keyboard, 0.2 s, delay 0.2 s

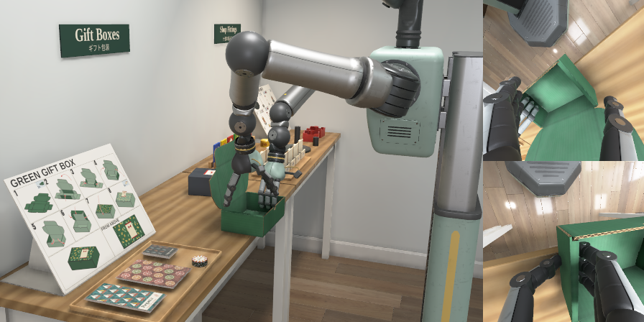R 105 600 1715, -12 96 -27, -33 -29 -90, 5, tips 0 -10 143, 23 12 146, 0 12 145, -23 11 144. L 34 502 1528, 11 97 20, -91 18 -37, 126, tips 0 76 145, 23 -74 147, 0 -74 147, -23 -74 147. Base. Camera 1408, 0 25 97, 100 -2 0

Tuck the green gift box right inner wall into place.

R> x5 thumb 0 4 -3 middle 0 3 1 ring 0 4 3 L> d10 w7 i3 e14 j2 x1
